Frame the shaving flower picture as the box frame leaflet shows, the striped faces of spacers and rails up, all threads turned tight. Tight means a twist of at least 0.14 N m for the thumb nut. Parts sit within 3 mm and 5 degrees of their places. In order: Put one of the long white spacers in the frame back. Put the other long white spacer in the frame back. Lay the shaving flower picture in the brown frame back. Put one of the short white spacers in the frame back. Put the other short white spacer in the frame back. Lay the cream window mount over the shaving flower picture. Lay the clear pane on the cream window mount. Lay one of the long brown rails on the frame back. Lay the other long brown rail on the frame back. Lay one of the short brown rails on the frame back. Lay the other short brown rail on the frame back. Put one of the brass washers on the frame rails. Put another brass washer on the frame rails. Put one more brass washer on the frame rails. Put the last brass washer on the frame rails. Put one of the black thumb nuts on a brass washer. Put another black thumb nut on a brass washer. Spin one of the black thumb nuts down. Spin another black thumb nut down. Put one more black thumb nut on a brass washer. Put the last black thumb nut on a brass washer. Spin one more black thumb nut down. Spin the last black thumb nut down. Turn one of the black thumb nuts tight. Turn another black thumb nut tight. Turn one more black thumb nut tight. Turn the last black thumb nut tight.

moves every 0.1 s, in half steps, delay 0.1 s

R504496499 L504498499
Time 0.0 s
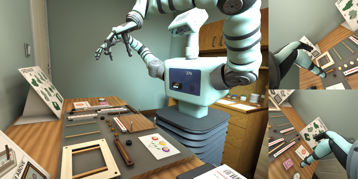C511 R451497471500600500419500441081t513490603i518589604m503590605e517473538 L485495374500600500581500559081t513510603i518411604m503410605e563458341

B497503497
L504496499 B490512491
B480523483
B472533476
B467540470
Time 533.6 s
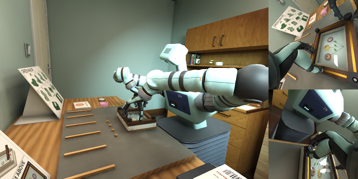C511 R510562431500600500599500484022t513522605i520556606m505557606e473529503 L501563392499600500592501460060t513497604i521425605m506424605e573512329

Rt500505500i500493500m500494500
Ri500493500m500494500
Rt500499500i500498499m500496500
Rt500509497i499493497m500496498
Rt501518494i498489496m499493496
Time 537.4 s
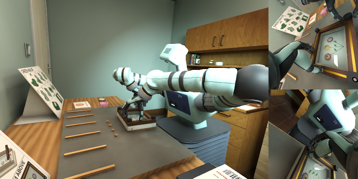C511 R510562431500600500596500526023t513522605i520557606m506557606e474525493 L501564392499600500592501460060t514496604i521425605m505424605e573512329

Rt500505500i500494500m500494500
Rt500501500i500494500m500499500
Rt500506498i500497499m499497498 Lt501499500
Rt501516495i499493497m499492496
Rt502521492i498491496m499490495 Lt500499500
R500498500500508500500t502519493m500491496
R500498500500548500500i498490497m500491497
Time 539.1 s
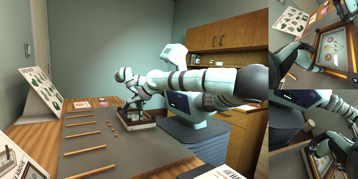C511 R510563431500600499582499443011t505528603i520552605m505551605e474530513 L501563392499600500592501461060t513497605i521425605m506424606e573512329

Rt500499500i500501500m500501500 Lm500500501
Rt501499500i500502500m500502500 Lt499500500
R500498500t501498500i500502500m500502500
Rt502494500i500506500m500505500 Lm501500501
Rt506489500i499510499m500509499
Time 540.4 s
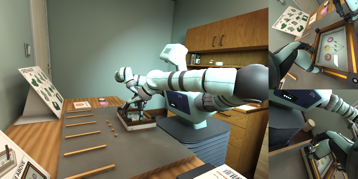C511 R510562431500600499582499443033t512516604i521562605m505562605e474530512 L501563392499600500592501461060t513497604i521425605m505424605e573512329

hold
hold
Rt501500500 Lt498500500
R502500500502474502500
R502500500502428502500
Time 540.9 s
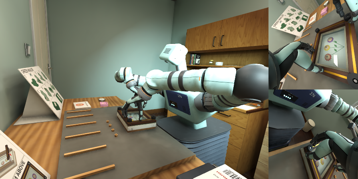C511 R510562431500600499582499443033t512516604i521562605m505562605e474530512 L501563392499600500592500461060t513497605i521425605m505425605e573512329

R500498498500398500500 Lm501499501
R500498498500388500500
R502498500500384500500 Lt498500499
R502498500500384502500
R502498500500412502500t500505500i499495500m500495500
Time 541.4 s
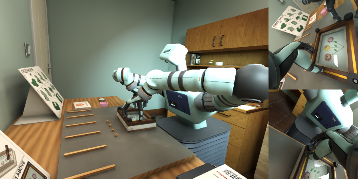C511 R510563431500600500596500529033t513516604i521562605m505562605e474525492 L501563392499600500592501461060t513497605i521425605m506425605e573512329

R502498500502458500500 Lm500499501
Ri500495500m500495500
Rt500504500i500495500m500495500
Rt500504500i500495500m500495500
Ri500495500m500495500
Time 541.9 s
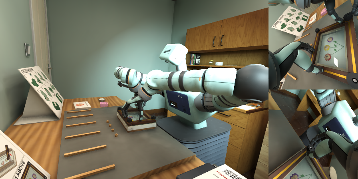C511 R510563431501600500577499564023t513521604i520557605m505556605e477519483 L501564392499600500592501461060t513497604i521425605m505424605e573512329

Rt500504500i500495500m500495500
Rt499500500i500499500m500499500
R500498500t500509498i499496499m500496498
Rt501517494i498492497m500492496 Lt498500501m500499502
R500498500498526500500t502522492i498489496m500489495
R500498500498572502500e482534550
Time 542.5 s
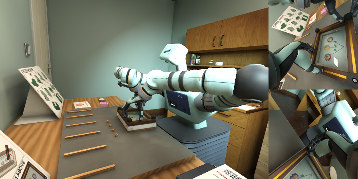C511 R510563431500600500578500562015t513526604i520553605m505552605e477519483 L501563392499600500592501461060t513497604i521425605m505424605e573512329

R500498500500604500500t503521492i498488496m499488495
R500498500500614498500m499487494
R500496500500590498500t508521492 Lt499500500
R500496500500544498500t511520492 Lm501499501
Rt514521492
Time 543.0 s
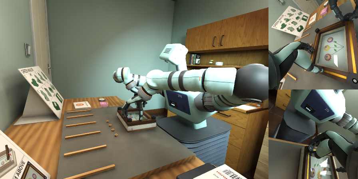C511 R510563431500600500598500483012t505527603i520551605m507552605e473529502 L501563392499600500592501461060t512497605i521425605m505424605e573512329

Lt499501499
hold
Rt507511497i499494498m499493497
Rt499500500i500499500m500499500
Rt499499500i500501500m500501500
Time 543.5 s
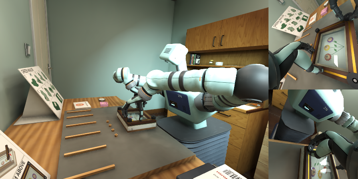C511 R510563431500600500598500482013t506526603i521552605m507552606e473529502 L501564392499600500592501461060t513497604i521425605m506424605e573512329

Rt500499500i499502500m500502500
Rt501498500i499502500
Rt501498500i500503500m500502500
Rt504491500i500509499m500508499
Rt505492501m499508500 Lt498500501
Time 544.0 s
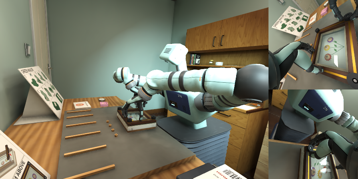C511 R510563431500600500598500482022t506523603i520557605m507556606e473529503 L501564392499600500592501461060t513497604i521425605m505424605e573512329

Rt506494501i500506500
Rm499502500
Rt503499500 L502514500
Ri500499500 L504506497
Rt501500500 L505490495m500498502
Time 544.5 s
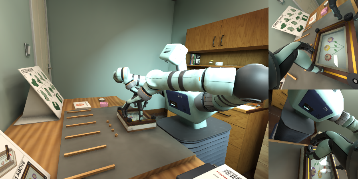C511 R510563431500600500598500482033t512516604i520563605m506562605e473529503 L501563392499600500592500461060t512497605i521425605m506424605e573512329

L517472479500496498500t500497499i499507500m500506500
L535458455500492500500t501491499i499513500m499511499
L540460452500492500500m500511499
L528476465500494500500t501490500i500505500m500505499
L516490477500496500500t501495500i500503500m500505499
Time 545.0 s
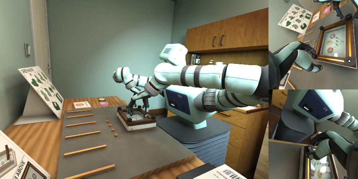C511 R510562431500600500598500482033t512517604i520562605m506562605e473529503 L507556383500600500594500466043t512490604i520436605m505433605e584510326

L511494482500496498500m500504500
L513492483t500501500i500499500m500500501
L515490483500498500500t500496500i500502500m500502500
L515490481500496500500t500499500i500501500m500501500
L515490481t500497500i500501500m500502499
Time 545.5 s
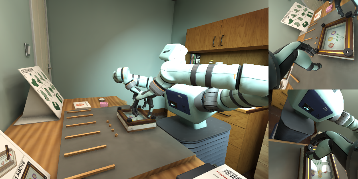C511 R510563431500600500598500482033t512517604i520562605m506562605e473529503 L511554377500600500595500468035t513485604i520437605m506437605e592511325

L514492485498498500500t500493499i500503500m500504499e519486505
L512494488498498498500t500498500i500500501m500501500e524454518
L513490481500490500500t500494499i500502500m500503500e531444525
L516486475500466500500t500503500i500499500m500498500e529472513
L516488477500444500500e508500501
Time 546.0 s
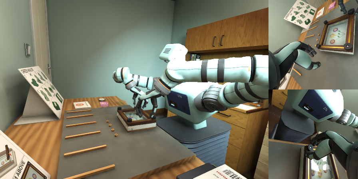C511 R510563431500600500598500482033t512517604i520562605m506562605e473529503 L514552371500600500597500476028t513480604i520439605m505440605e600504328

L506494487500434500500m500498500e482502499
L497498496498430500500
L495500505498430500500
L494498509500430500500
L492498510500430500500
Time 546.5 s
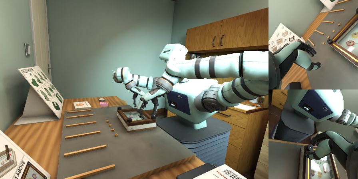C511 R510563431500600500598500482033t512517604i520562605m506562605e473529503 L514552369500600500592500539033t513483604i520438605m505438605e596501330

L492498510498430500500e422470532
L492500510498430500500
L492502510500430500500
L492502510500432500500
L494502509500432500500
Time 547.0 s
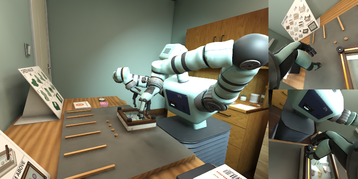C511 R510563431500600500598500482033t512517604i520562605m506562605e473529503 L512552371500600500547500588033t513483604i520438605m505438605e577492339

L494500509500430500500
L492500510500430498500
L492500510500432498500
R502494502 L492502510500432500500
R502484500500496500500 L492502510498432500500
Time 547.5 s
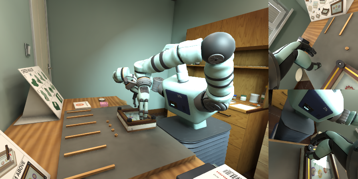C511 R510563431500600500598500482033t512517604i520562605m506562605e473529503 L509553374501600500482500598033t513483604i520438605m505438605e561489351

R502474500500488500500t500496500i500504500m500504500 L493500507498432500500
R502478498500470500500t500491500i500509500m500509500 L493500507500432500500
R501486494500452502500t500487500i500513500m500513500 L493500507500432502500
R499490492500440502500 L493502507500432502500
R501492492500434500500 L491502508500432500500
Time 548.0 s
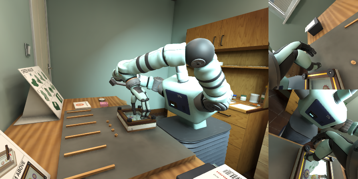C511 R509558430500600500599500510052t512507604i520572605m506572605e474525496 L506554376500600500425500566033t513483604i520438605m505438605e551492357

R501494494500434500500 L491502508500430500500
R499496496500434500500 L494500509500432500500e481526497
R501496494500432502500 L494500509500432500500e487524494
R501496494498432502500 L494500509500430502500e487532484
R501496494498434500500 L493502507500430502500e491544471
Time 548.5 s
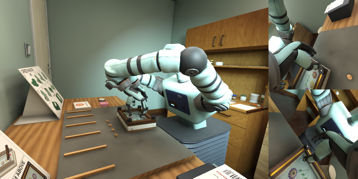C511 R509558428500600500573500568059t512503604i520575605m506575605e479516482 L503555378500600500400500504033t513483604i520438605m505438605e546499356

R499496494500432500500 L493502507500432500500
R499498494500432500500 L493502507500432500500
R501498494500434500500 L494500509500430500500
R501498496500432500500 L494500509500430500500
R499496496498432500500 L494500509500430500500
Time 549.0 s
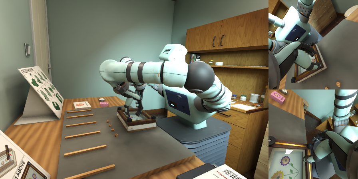C511 R508558426500600501518499598060t512503604i520575605m506575605e488503472 L501556380500600500419500442033t513483604i520438605m505438605e547510346

R499498496498432500500 L492500512500430500500
R499498496500434500500 L492502512500430500500
R499498494500434500500 L494502509500434500500
R499498494498432500500 L494500509500440500500
R499498496498432500500 L495498509500452500500
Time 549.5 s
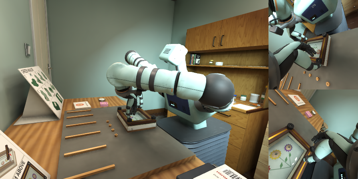C511 R507558424500600500448500586060t512503604i520575605m506575605e497491469 L498557383500600500476500403033t513483604i520438605m505438605e557519335

R498500498500436500500 L497498507500466500500
R497504496500438500500 L499498504500482500500
R499506496498444500500
R500504498498456500500
R500504500500470500500
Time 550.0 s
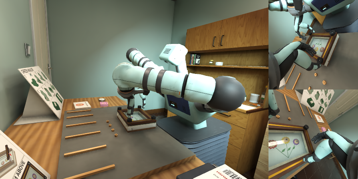C511 R507559423500600500413500549060t512503604i520575605m506575605e498489472 L497557383500600500492500400033t513483604i520438605m505438605e559520333

R500502502500486500500
hold
hold
R502496502500500500500
hold
R500506502 L502504502
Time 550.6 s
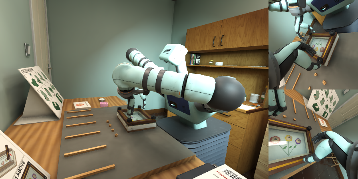C511 R507560423500600501408500540060t512503604i520575605m506575605e498488474 L497557383500600500492500400033t513483604i520438605m505438605e559520333

R500518502 L502514502
R500520502 L500520502
R502514502 L500522502
R502510502 L502516502
R502512502
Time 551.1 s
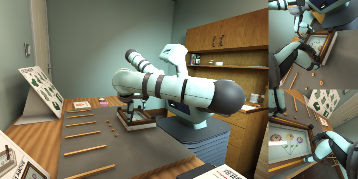C511 R507564422500600500408499540060t512504604i520575605m506576605e497490472 L497562383500600500492500400033t513483604i520438605m505438605e559522332

R500514502
Rm499499501
Rt500499500
hold
Rt501498500m499498501
hold
Rt501498501m500498502
L498496500
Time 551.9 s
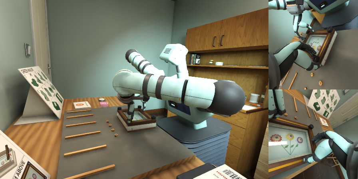C511 R507564422499600500408499540060t512503604i520575605m505576605e496491472 L497563383500600500492500400033t513483604i520438605m505438605e559522332

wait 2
Rt502499500 L500496502
hold
Lt500498500i500503500m500502500
Rt502498500m499499502 Lt500496500i500504500m500504500
Li500504500
Lt500496500i500504500m500504500
